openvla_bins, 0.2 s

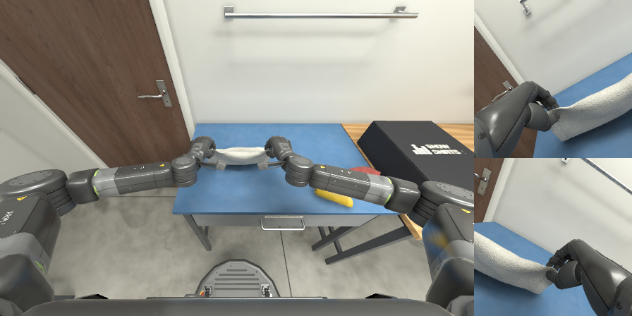R 132 -31 665, -17 17 97, 0 -98 18, 2, tips 15 38 124, 22 56 126, 4 54 125, -12 54 120, -28 50 109. L -103 -30 662, 17 17 97, 0 98 -18, 2, tips 16 -39 123, 22 -57 125, 5 -56 125, -12 -54 120, -27 -53 109. Base. Head 0 48. Camera 772, 0 -66 -75

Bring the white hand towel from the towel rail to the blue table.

128 149 127 131 128 128 0 128 128 128 128 128 128 128 128 128 128 128 128 128 128 128 128 149 128 131 128 128 0 128 128 128 128 128 128 128 128 128 128 128 128 128 128 128 128 128 128 128 128
